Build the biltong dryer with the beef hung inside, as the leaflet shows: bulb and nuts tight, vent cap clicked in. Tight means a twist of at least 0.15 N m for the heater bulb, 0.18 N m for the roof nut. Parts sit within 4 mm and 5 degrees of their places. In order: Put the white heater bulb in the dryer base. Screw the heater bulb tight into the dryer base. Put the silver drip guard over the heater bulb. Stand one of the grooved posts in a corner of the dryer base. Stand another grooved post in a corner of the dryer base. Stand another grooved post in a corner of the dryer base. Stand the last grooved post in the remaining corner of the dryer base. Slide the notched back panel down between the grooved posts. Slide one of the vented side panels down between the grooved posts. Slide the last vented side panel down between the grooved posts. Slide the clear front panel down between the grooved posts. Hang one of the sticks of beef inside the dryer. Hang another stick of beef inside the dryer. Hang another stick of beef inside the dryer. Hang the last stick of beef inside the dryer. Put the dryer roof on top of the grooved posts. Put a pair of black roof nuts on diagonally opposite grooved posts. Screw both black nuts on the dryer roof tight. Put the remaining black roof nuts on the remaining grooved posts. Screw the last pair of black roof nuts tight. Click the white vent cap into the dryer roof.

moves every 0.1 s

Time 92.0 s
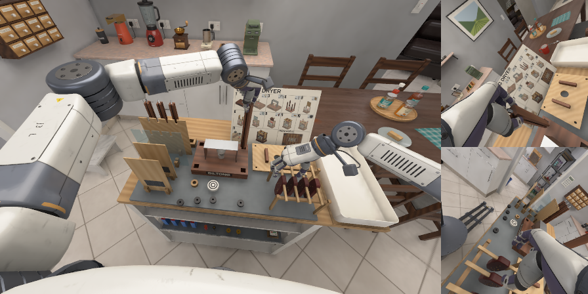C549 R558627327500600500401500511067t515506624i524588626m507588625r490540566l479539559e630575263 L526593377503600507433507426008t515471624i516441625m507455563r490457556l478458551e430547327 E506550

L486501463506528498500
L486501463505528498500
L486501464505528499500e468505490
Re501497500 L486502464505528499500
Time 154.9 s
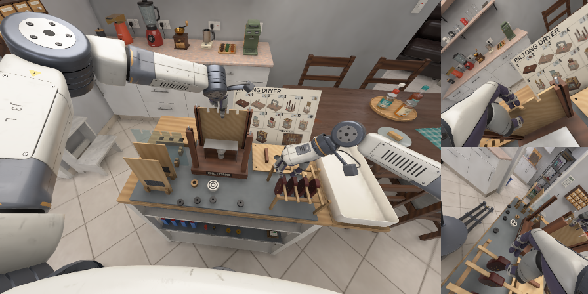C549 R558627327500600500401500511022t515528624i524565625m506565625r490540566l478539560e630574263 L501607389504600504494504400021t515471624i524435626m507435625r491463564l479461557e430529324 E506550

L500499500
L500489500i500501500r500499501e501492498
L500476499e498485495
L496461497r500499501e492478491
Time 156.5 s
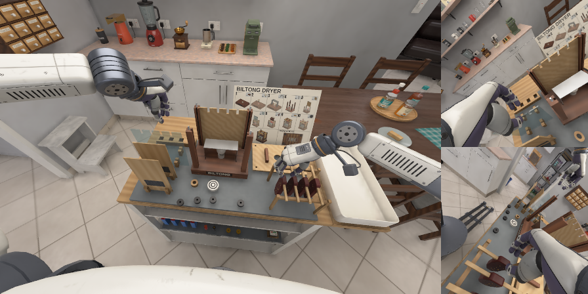C549 R558627327500600500401500511022t515528624i524565625m506565625r490540566l478539560e630574263 L448589359501600501490501401020t515471624i524436626m507435625r490460566l479461559e377527291 E506550

L449506472499501501500
L460521478499501501500
L473534485
L488538493
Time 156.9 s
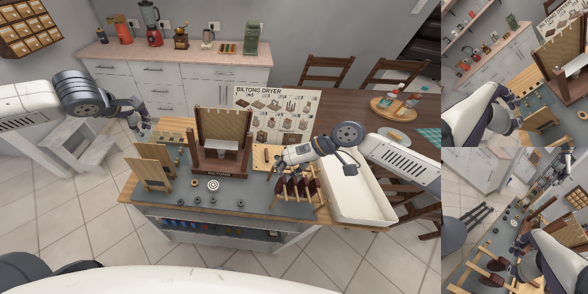C549 R558627328500600500401500511022t515528624i524565625m506565625r490540566l478539560e630574263 L434597351501600500489500401020t515471624i524436626m507435625r490460566l479461559e366539276 E506550

L496529498
L500516501500500501500
hold
hold
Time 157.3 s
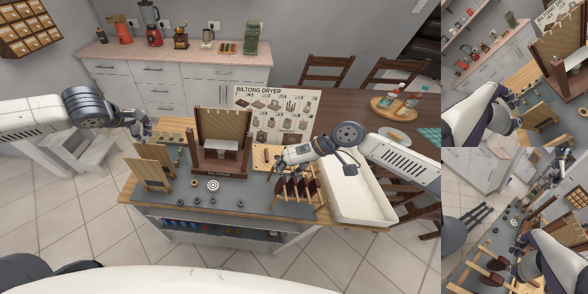C549 R558627327500600500401500511022t515528624i524565625m506565625r490540566l478539560e630574263 L433603351500600500489500401020t515471624i524436626m507435625r490460566l479461559e365542275 E506550

hold
hold
L500509500t500497499i500502499m500501500
L501518500t501492498i499505499m500503499r500500499l500500499e500510503
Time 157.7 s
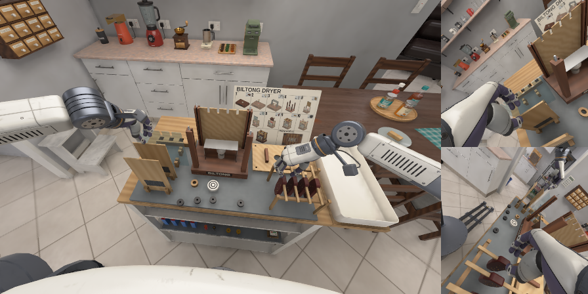C549 R558627327500600500401500511022t515528624i524565625m506565625r490540566l478539560e630574263 L433605351500600500489500401018t515469624i524437625m507436625r490460566l479461559e365542275 E506550

L501528500t500497500i500502500m500501500r500500501l500501500e501514505
L500530501t501493498i499504499m499503499r500500499l500500499
L499528501t499504501i500499500m500499501r500500501l501500501
L500521500t500498500i500502500m500502500r500500499l501500500
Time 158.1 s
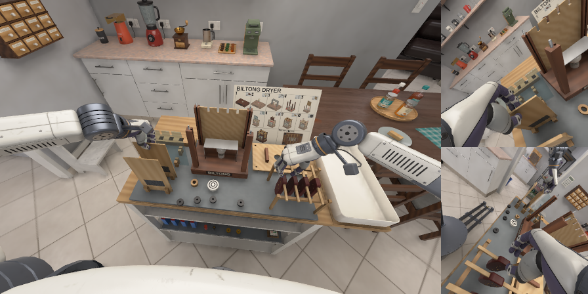C549 R558626327500600500401500511022t515528624i524565625m506565625r490540566l478539560e630574263 L433615351500600500489500401012t515466623i523440625m506438625r490460566l479461559e366545277 E506550

L500512500t499505502i501498501m500498501r500500501l500500501
Lt500502501m500500501
hold
Li500499500m500501500
hold
Lt500495500i500505500m500506500
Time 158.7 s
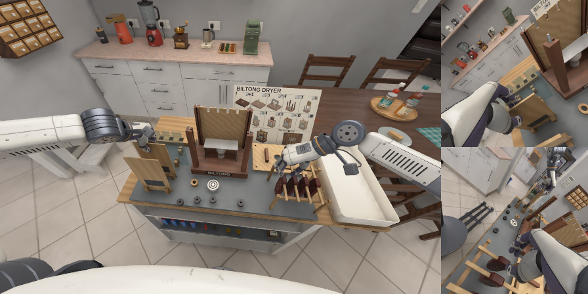C549 R558626327500600500401500511022t515528624i524565625m506565625r490540566l478539560e630574263 L433617351500600500489500401015t515468624i524438625m506438626r490460566l478461560e366546278 E506550

hold
Lt500495500i500506500m500506500
Lt500495500i500506500m500506500
Lt500495500i500506500m500506500
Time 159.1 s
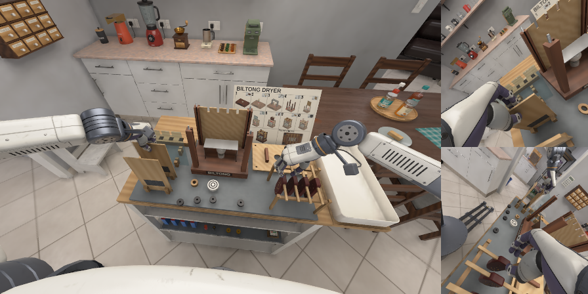C549 R558626327500600500401500511022t515528624i524565625m506565625r490540566l478539560e630574263 L433617351500600500489500401003t515463625i524445626m506445626r490460566l478461560e366546278 E506550

Lt500497500i500505500
Lt501492497i499504498m500504497r500500499l501500499
Lt502483493i497506496m499507495r500500497l501500497
Lt502477490i497509495m499509494
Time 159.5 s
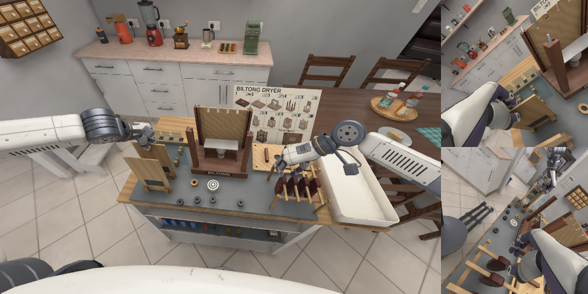C549 R558626327500600500401500511022t515528624i524565625m506565625r490540566l478539560e630574263 L433617351500600500489500401000t515462625i524447626m507447626r490460565l479461559e366546278 E506550

Lr500500497l501500497
Li498511496m499511495r500500497l501500498
Ll501500498
Lr500500497l500500498
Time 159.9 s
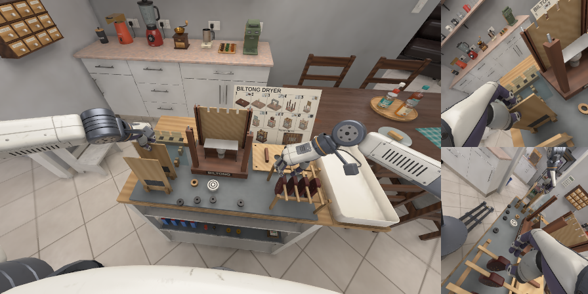C549 R558626327500600500401500511022t515528624i524565625m506565625r490540566l478539560e630574263 L433617351500600500489500401000t515461624i524447625m506447626r490460561l479461555e366546278 E506550

hold
Lr500499497l500500498
Lr500502502l500499498
Lr500502502
hold
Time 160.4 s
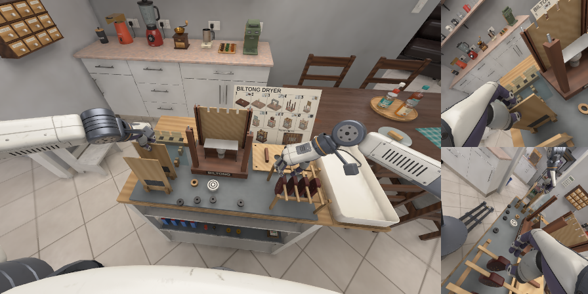C549 R558626327500600500401500511022t515528624i524565625m506565625r490540566l478539560e630574263 L433617351500600500489500401000t515461624i524447625m506447626r490463562l479460552e366546278 E506550

Lr500502502
hold
Lr500502502
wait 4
L500490500
L500479500
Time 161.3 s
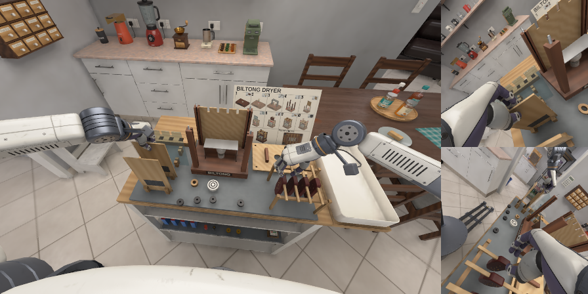C550 R558626327500600500401500511022t515528624i524565625m506565625r490540566l478539560e630574263 L433615351500600500489500401000t515461624i524447625m506447626r491465563l479460552e366546278 E506550

L501466500
L500460500
L501451501
L501444501e501484497
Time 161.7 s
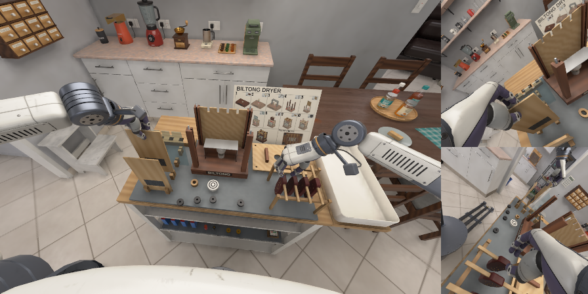C549 R558626327500600500401500511022t515528624i524565625m506565625r490540566l478539560e630574263 L433599351500600500489500401000t515461624i524447625m506447626r491465563l479460552e365544275 E506550

L502440502
L502440502
L503441501
L502440501
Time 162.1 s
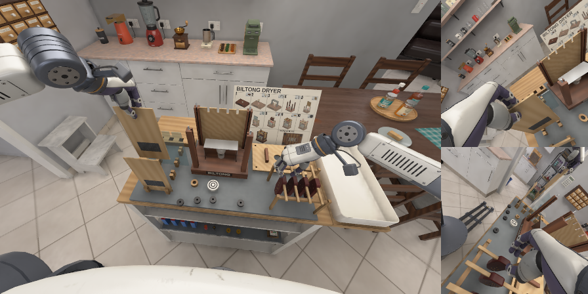C549 R558627327500600500401500511022t515528624i524565625m506565625r490540566l478539560e630574263 L434576351500600500489500401000t515461624i524447625m506447626r491465563l479460552e366538275 E506550

L502441502
L502440502e508476506
L503440502e510474507
L504441502500502500500e511474507
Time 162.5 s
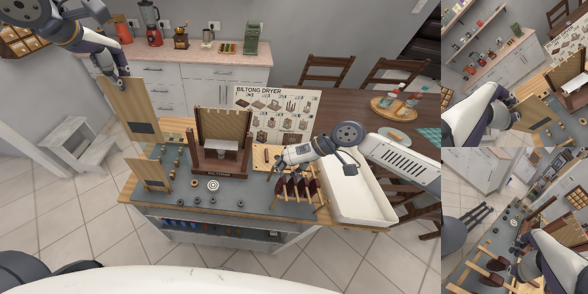C549 R558627327500600500401500511022t515528624i524565625m506565625r490540566l478539560e630574263 L435553352500600500489500401000t515461624i524447625m506447626r491465563l479460552e369529278 E506550

L508450505499508500500e512478509
L513458508500514500500
L516472511500518500500
L518483511500521500500
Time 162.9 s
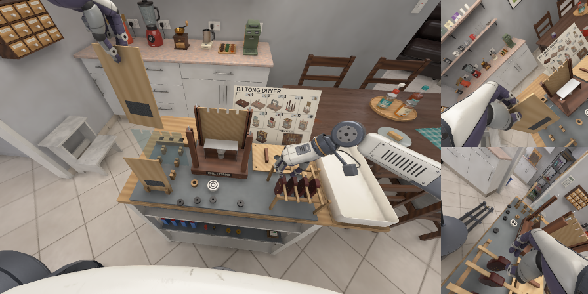C549 R558627327500600500401500511022t515528624i524565625m506565625r490540566l478539560e630574263 L440538355500600500471500404000t515460624i524447625m506447626r491465563l479460552e373522282 E506550

L517493511500521500500
L517496511500521499500
L518498512501522499500
L519499512501524499500
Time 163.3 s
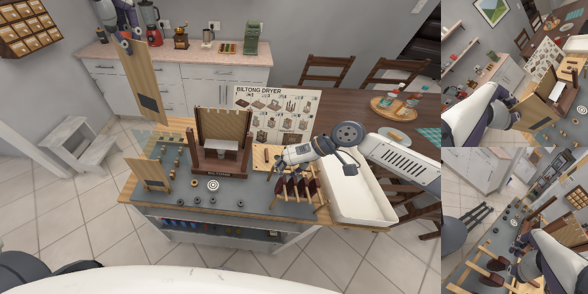C549 R558627327500600500401500511022t515528624i524565625m506565625r490540566l478539560e630574263 L447537359500600500444500417000t515460624i524447625m506447626r491465563l479460552e377521287 E506550

L522500514500527499500e515498519
L524500515500530500500
L526500516500531500500
L526500516501531499500
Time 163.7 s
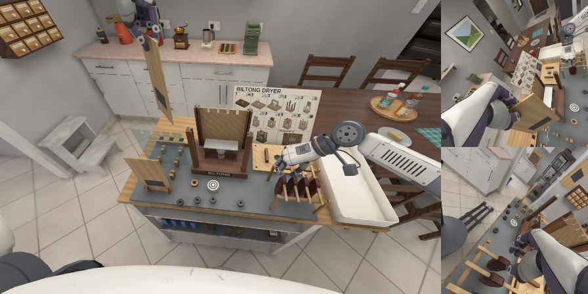C549 R558627327500600500401500511022t515528624i524565625m506565625r490540566l478539560e630574263 L456537365500600500416500445000t515460624i524447625m506447626r491465563l479460552e384521296 E506550

L526500516500531499500
L526500516501532499500
L526500515501531500500e539499530
L525501515501530500500e542499528
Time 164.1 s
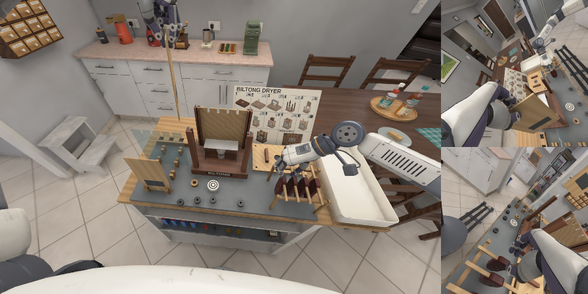C550 R558627327500600500401501511022t515528624i524565625m506565625r490540566l478539560e630574263 L466537371501600500401501484000t515460624i524447625m506447626r491465563l479460552e397522308 E506550

L522504513500526500500e540500524
L517509510500521500500e533504519
L511513507500514500500
L505515504500508500500
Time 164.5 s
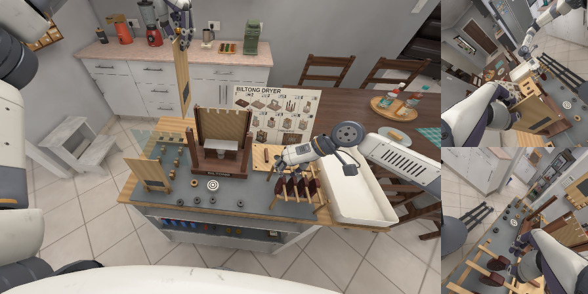C550 R558627327500600500401500511022t515528624i524565625m506565625r490540566l478539560e630574263 L472540375501600500400501510000t515460624i524447625m506447626r491465563l479460552e410523316 E506550

L501511501
hold
hold
hold
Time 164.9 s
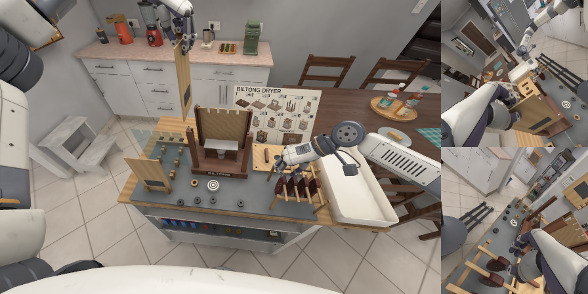C549 R558627327500600500401500511022t515528624i524565625m506565625r490540566l478539560e630574263 L472542375502600500401502511000t515460624i524447625m506447626r491465563l479460552e411525317 E506550

hold
L504500499501500500500
L507502498
L509503497502500500500
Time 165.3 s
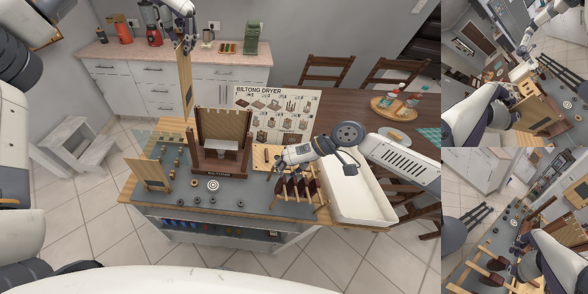C549 R558627327500600500401500511022t515528624i524565625m506565625r490540566l478539560e630574263 L474543374502600500401502511000t515460624i524447625m506447626r491465563l479460552e411525316 E506550

L508504497
L505507498
L503511499
L501514500
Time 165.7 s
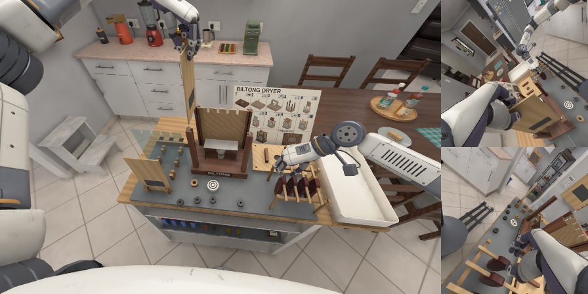C549 R558627327500600500401500511022t515528624i524565625m506565625r490540566l478539560e630574263 L476546374501600502401501511000t515460624i524447625m506447626r491465563l479460552e409526317 E506550

L500513500
L500508500
L500503500
hold
hold
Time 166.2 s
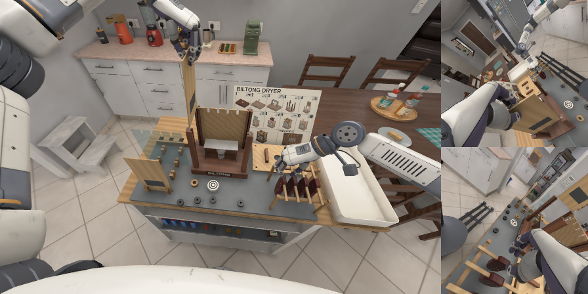C549 R558627327500600500401500511022t515528624i524565625m506565625r490540566l478539560e630574263 L476549374502600502401501511000t515460624i524447625m506447626r491465563l479460552e408528317 E506550

L499501501
L499503501
L499505501
L500505500
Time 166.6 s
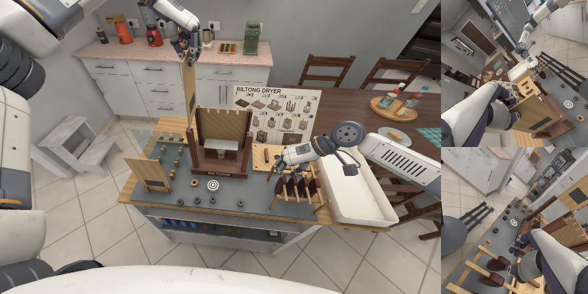C549 R558627327500600500401500511022t515528624i524565625m506565625r490540566l478539560e630574263 L476550374502600502401501511000t515460624i524447625m506447626r491465563l479460552e408528317 E506550

L500504500
Le498498498
hold
hold
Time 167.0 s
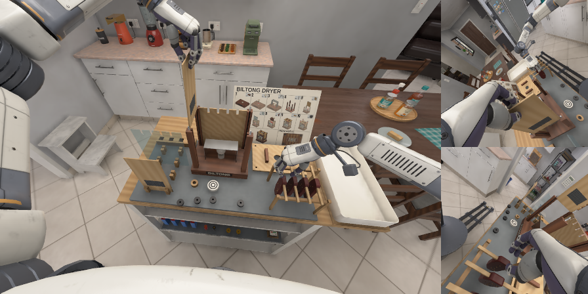C549 R558627327500600500401500511022t515528624i524565625m506565625r490540566l478539560e630574263 L476551374501600502401501511000t515460624i524447625m506447626r491465563l479460552e408528317 E506550

hold
L500509500501500499500
L499519500
L498534500500500499500
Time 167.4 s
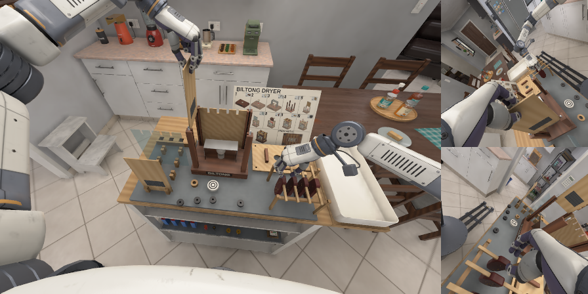C549 R558627327500600500401500511022t515528624i524565625m506565625r490540566l478539560e630574263 L476556374502600503401502511000t515460624i524447625m506447626r491465563l479460552e406530316 E506550

L497542501e488519498
L497549501500500498500e487521498
L497551500
L497552500500500498500
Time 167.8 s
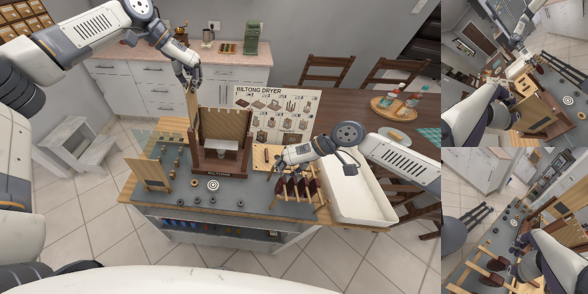C549 R558627327500600500401500511022t515528624i524565625m506565625r490540566l478539560e630574263 L475574374504600502401504511000t515461624i524447626m506447626r491465563l479460552e401538316 E506550

L497552500
L498551501500500498500
L498550501500500498500e495522499
L497549500e496520499
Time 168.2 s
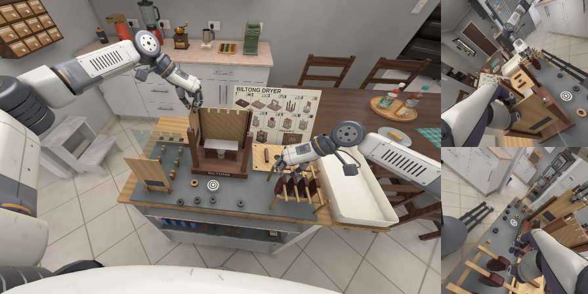C549 R558627327500600500401500511022t515528624i524565625m506565625r490540566l478539560e630574263 L474594375506600502401506511000t515461624i524447626m506447626r491465563l479460552e399549315 E506550

L497545499500500499500e498520499
L498534500500500499500e498518498
L499524500e500512500
L500511501e501504501
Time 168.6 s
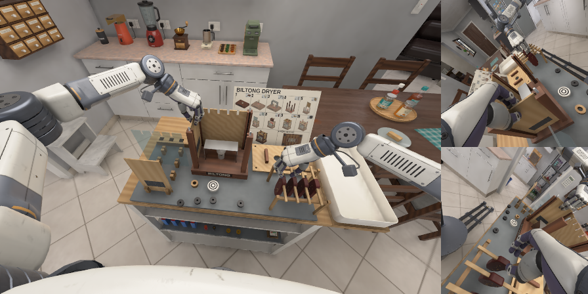C549 R558628327500600500401500511022t515528624i524565625m506565625r490540566l478539560e630574263 L473607375508600502401507511000t515461624i524447626m506447626r491465563l479460552e398555315 E506550

L500506499
hold
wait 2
Lt501489496i499505498m500506497r500501501
Lt501500500i500501500m500501500r500500501
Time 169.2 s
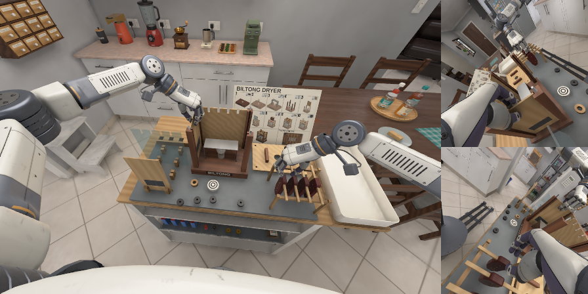C549 R558626327500600500401500511022t515528624i524565625m506565625r490540566l478539560e630574263 L473607375507600502401507511000t515461624i525447626m506447626r491465564l479460552e398555315 E506550

Lt500502500i500498500m500498500r500499500
Lt500504500i500495500m500496500r500499499
Lt500509499i500490500m500489499r500499500l500500502
Lt500517500i500485500m500482499r500498500l500502503
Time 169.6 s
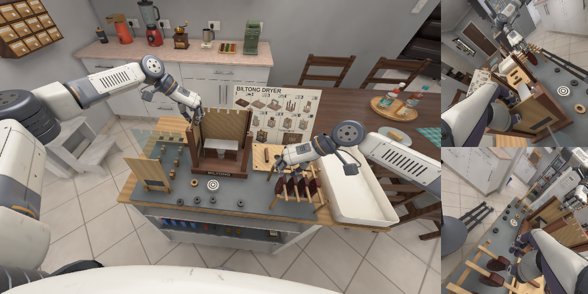C549 R558627327500600500401500511022t515528624i524565625m506565625r490540566l478539560e630574263 L473606375507600502401507511009t515466624i525442626m507442626r491464564l479460553e398555315 E506550

Lt500513500i499486500l500501505
Lm500492500
Lr500499501l500500503
Lr500499501
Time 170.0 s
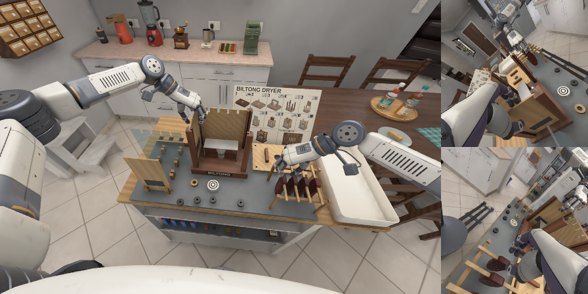C549 R558627327500600500401500511022t515528624i524565625m506565625r490540566l478539560e630574263 L473606375507600502401507511036t515479624i524428626m506428625r491462564l479461558e398555315 E506550

Ll500500502
Lr500499501
L500495500
L500485500r499498501
L499471501500499499500
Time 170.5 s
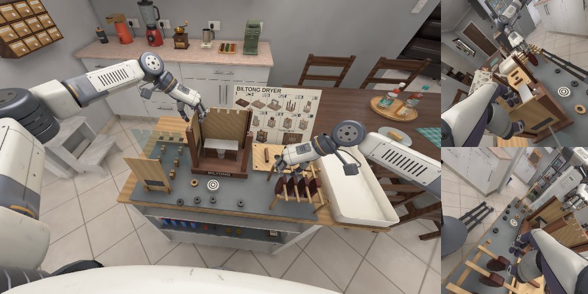C549 R558627327500600500401500511022t515528624i524565625m506565625r490540566l478539560e630574263 L473603375507600502401507511036t515479624i524428626m506428625r490460566l478461559e398554315 E506550

L497460501500496500500
L493460502500491500500e492479495
L488471502499486500500
L484485504499482500500
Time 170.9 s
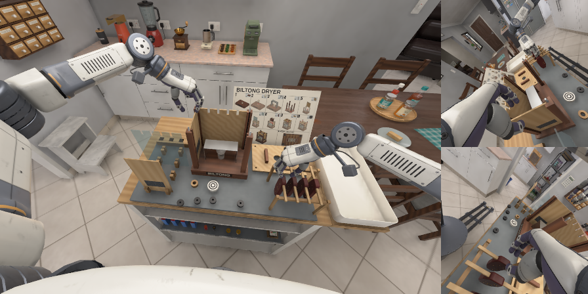C549 R558628327500600500401500511022t515528624i524565625m506565625r490540566l478539560e630575263 L470591375508600502400508497036t515479624i524428626m506428625r490460566l478461560e394549313 E506550

L483494505499480500500
L484497506499480501500
L484499505499479501500
L484500505499480501500
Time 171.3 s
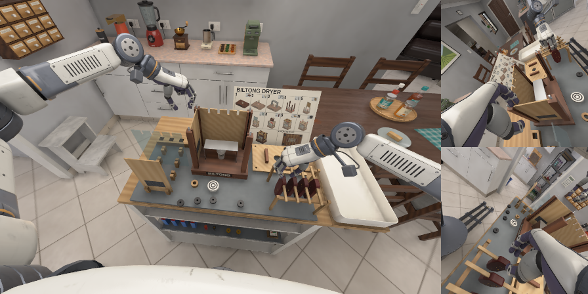C550 R558628327500600500401500511022t515528624i524565625m506565625r490540566l478539560e630575263 L464590377506600503405506470036t515479624i524428626m506428625r490460566l478461560e388546308 E506550

L484500504499480500500e487491487
L484500505499480500500
L484500505499479500500
L484500505499479501500
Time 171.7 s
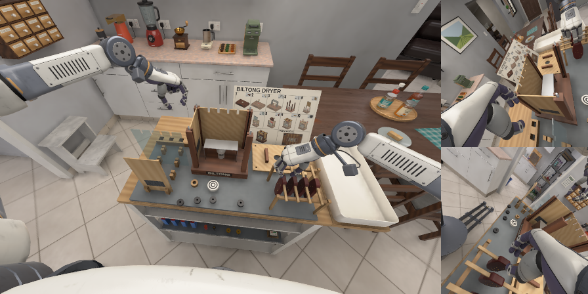C549 R558627327500600500401500511022t515528624i524565625m506565625r490540566l478539560e630574263 L457589379505600503416506446036t515479624i524428626m506428625r490460566l478461560e384543303 E506550

L484500505499480501500
L484500505499480501500
L484500505499480501500
L484500505499480501500
